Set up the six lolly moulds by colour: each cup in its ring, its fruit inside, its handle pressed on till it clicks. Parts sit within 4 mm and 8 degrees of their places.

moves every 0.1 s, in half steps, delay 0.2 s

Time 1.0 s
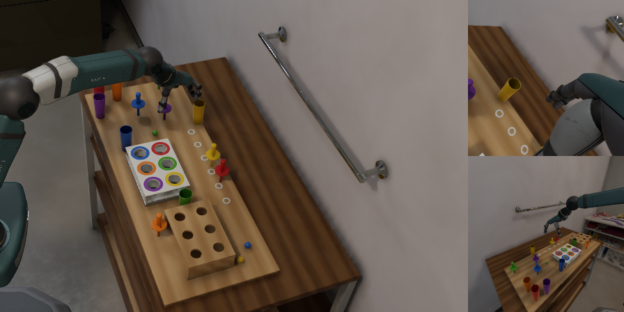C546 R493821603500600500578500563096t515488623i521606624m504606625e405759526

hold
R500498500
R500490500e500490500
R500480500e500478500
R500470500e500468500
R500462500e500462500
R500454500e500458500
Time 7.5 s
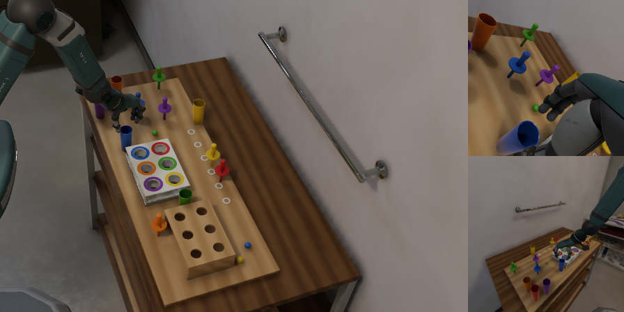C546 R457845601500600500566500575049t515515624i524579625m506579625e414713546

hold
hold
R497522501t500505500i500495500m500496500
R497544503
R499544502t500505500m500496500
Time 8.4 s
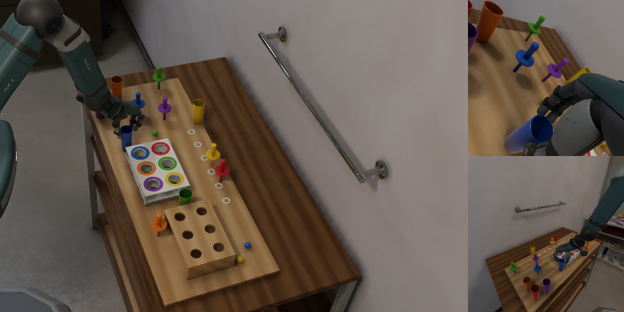C546 R456853601500600500566500575037t515521625i524573625m506573625e417719550

Rt500505500i500496500m500496500
Rt500501499i500501500m501500500
R498496499t500505499i500499500m500499500
R500474500t501509498i499497499m500497499
R502448496t501511498i499495499m500495499
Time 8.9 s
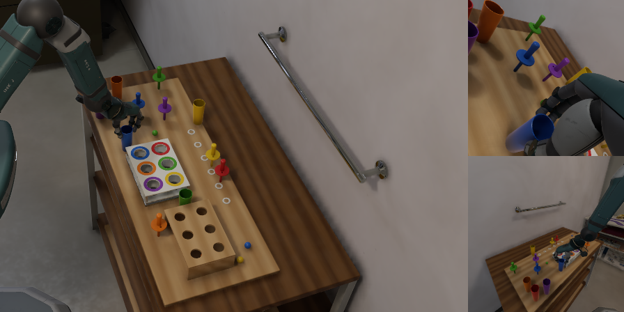C546 R456853601500600500566500575032t515523625i524570625m506570625e417719550

R511426485500504500500m500495498
R521418472500508500500i499494499m500494498
R538442451500514500500
R550472439500516500500
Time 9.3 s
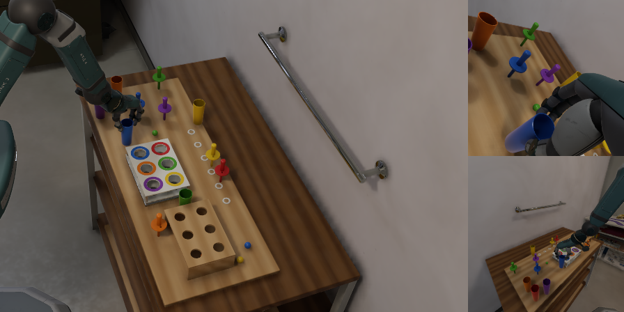C546 R457843600500600500567500575030t515525624i524570625m506570625e413713545

R547500445500516500500
R535512457500512500500
R521512474
hold
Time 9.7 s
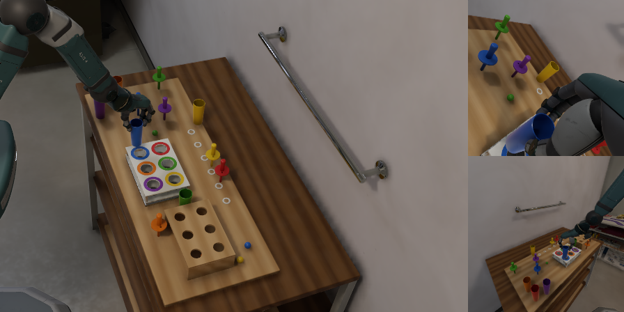C546 R466836590500600500574500567030t515524624i524570625m506570625e413707537

R503500497500500500500
hold
hold
R499522497500500500500
R498544499
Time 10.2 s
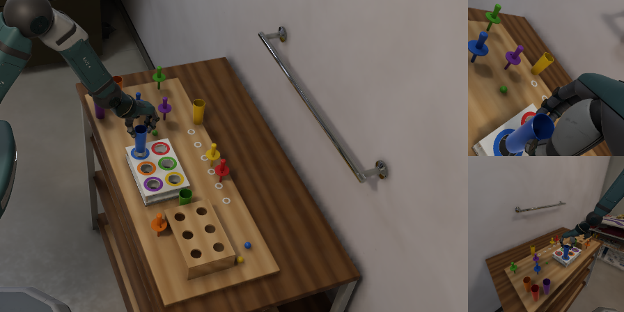C546 R468837587500600500576500565030t515524624i524570625m506570625e415708536

R498556499
R500554500
R498542499
R500530500
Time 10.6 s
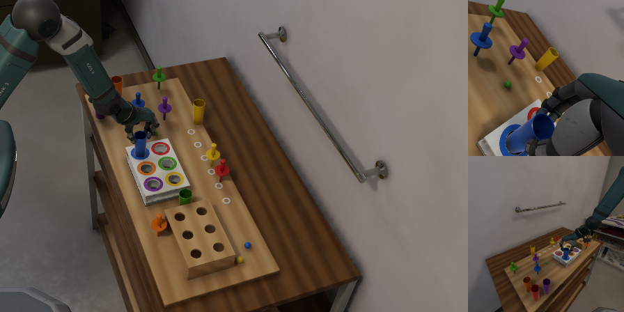C546 R468845587500600500576500565030t515524624i524570625m506570625e419713540

R500516500
hold
hold
hold
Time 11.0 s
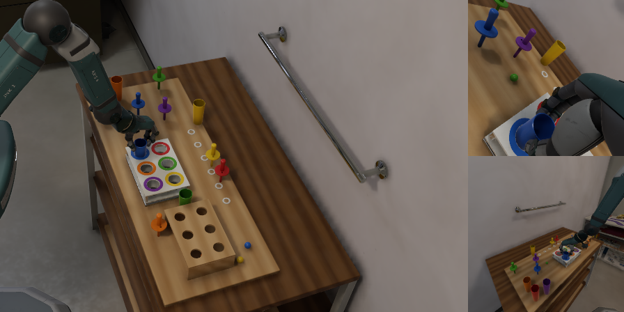C546 R468851587500600500576500565030t515524624i523569625m506569625e422717543

R500500500t500505499i500498500m500498500
Rt500501500i500500501m500499500
R500500500t500498500i500502500m500502500
Rt500496500i500504500m500504500
Rt500491500i500509499m500509500
R499494502m500509500
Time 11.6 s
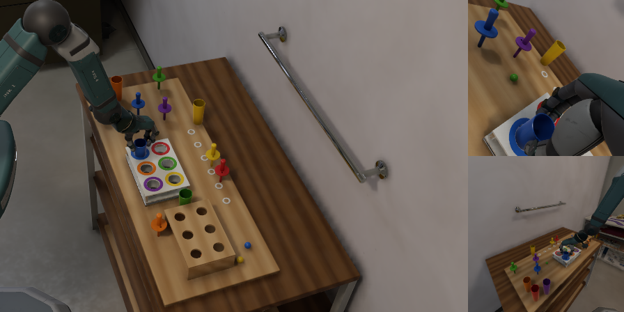C546 R468851586500600500576500565033t515522625i524571626m506571625e422717543

R496472509500498500500i500505500m500505500
R491452524500494500500t500498500
R480450553500488500500
R470458579500482500500
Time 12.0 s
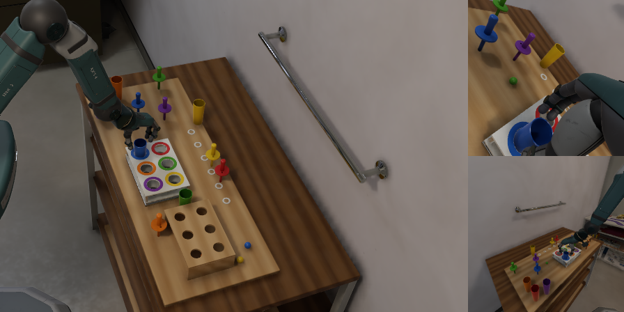C546 R468848588500600500575500566049t515514625i524579625m506579625e421716542

R466474597500480500500
R463488604500480500500
R460498605500480500500
R460502605500482500500
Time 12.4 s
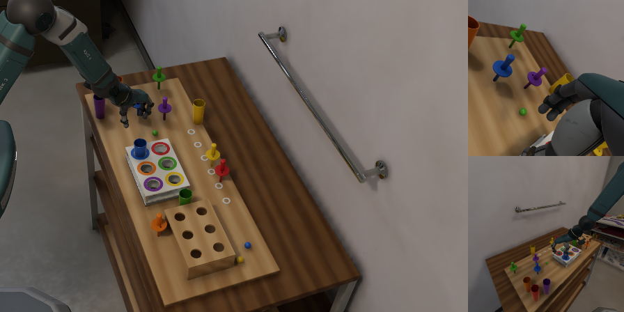C546 R462840605500600500566500575049t515514625i524579626m506579625e414712544

R459504604502482501500
R460504607502484501500
R460504607502484501500
R459506604500484500500
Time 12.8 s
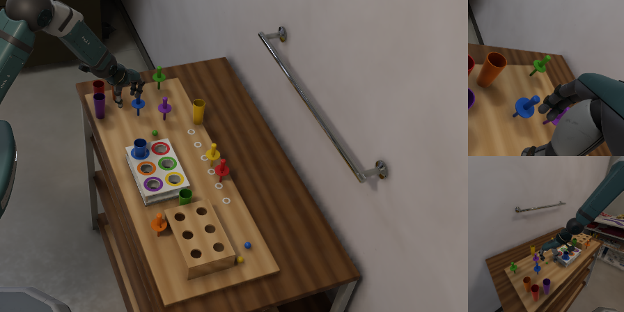C546 R454841626500600500556500583049t515514625i524579626m506579625e411718554

R461508599500484500500
R464510593503486499500
R469514576503490499500
R478518554502494501500
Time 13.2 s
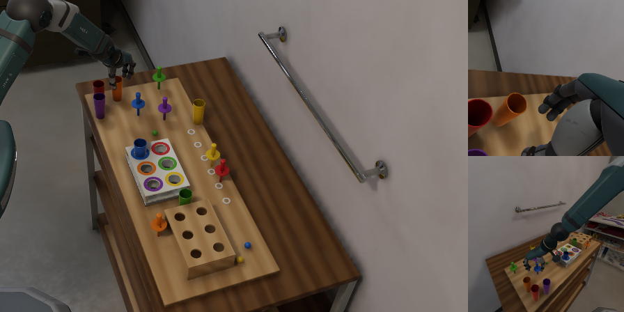C546 R446842648500600499546501589049t515514625i524579626m506579625e407726564

R489512528
R496504509
hold
hold
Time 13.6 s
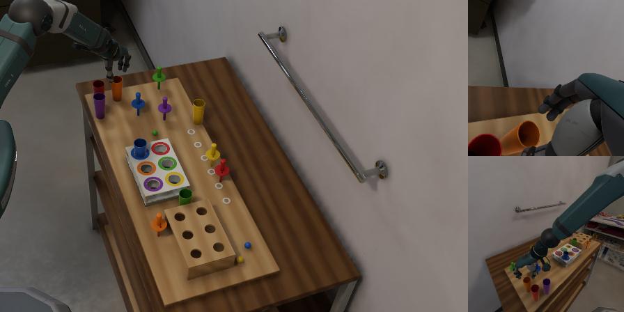C546 R442845658500600500542500591049t515514625i524579626m506579625e406734570

hold
R499522502t500506500i500495500m500495500
R499542502500498500500
R499542502t500506500i500495500
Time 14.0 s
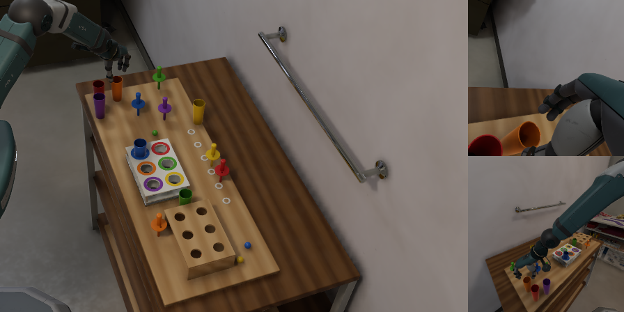C546 R442845658500600500542500591049t515514625i524579626m506579625e406734570

R500526500t500505500i500494500m500496500
R499512497t500504500i500494500m500496500
Rt500504500i500494500m500496500
R500500500500500500500t500505500i500494500m500496500
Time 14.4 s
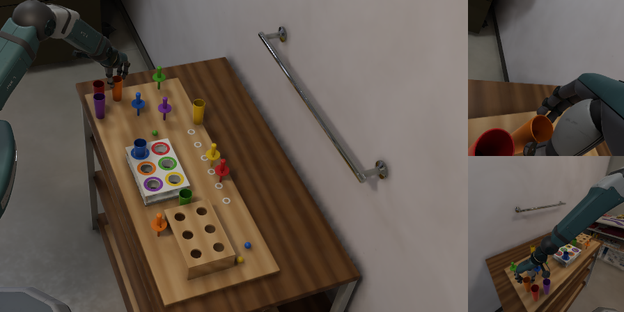C546 R442853658500600500542500591036t515521625i524572626m506573625e407739572

Rt500500499i500499500m500496501
Rm500495500
R501496498t500506499i500496499m500499500
R504476491t501511499i499494499m500499499
R507452479500502500500t501510499i499496499m500500499
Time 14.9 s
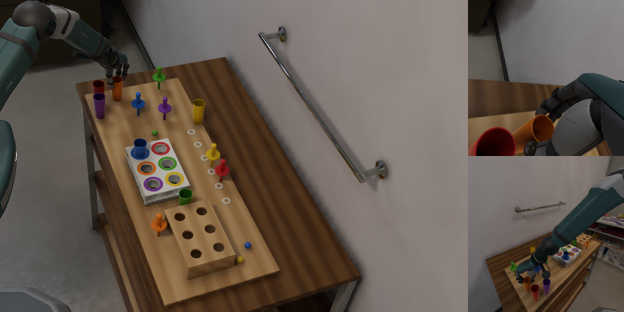C546 R442853658500600500542500591032t515521624i524569626m506568626e407739572

R516436457500506500500i499495499m500498499
R524434434500510500500t501509498m500497498
R530444419500512500500
R534454412500512500500t501510498i499493498m500496498
